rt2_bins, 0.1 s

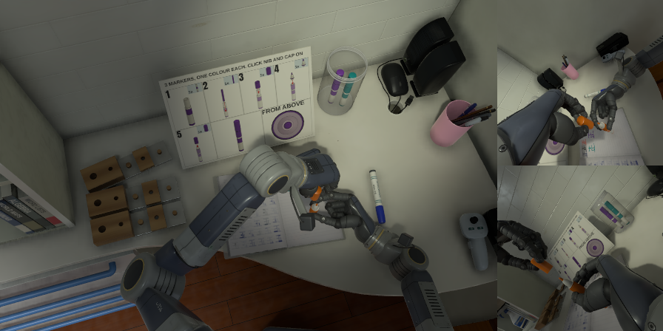R 466 30 97, -3 100 3, 100 3 0, 13, tips 14 32 124, 24 60 126, 6 61 125, -10 43 56, -22 42 51. L 473 46 201, 1 -3 -100, -50 86 -3, 10, tips 15 -33 125, 25 -59 126, 6 -59 125, -10 -43 56, -22 -41 51. Base. Camera 127 176 1132, 39 1 -92, 6 -100 1

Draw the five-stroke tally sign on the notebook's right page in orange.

0 133 128 128 105 126 136 255 128 128 128 128 128 128 128 128 128 128 128 128 128 128 128 135 139 135 128 128 128 255 128 128 128 128 128 128 128 128 128 128 128 128 128 128 128 128 128 128
